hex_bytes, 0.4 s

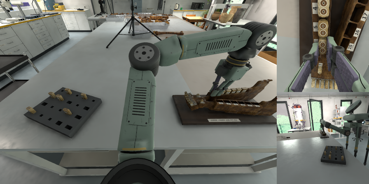R 373 336 366, 0 100 0, 14 0 -99, 14. Base. Head -1 43. Camera 452, 0 68 73, 100 0 0

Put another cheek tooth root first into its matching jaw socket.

80680180B8067EB800C7A800800800800800
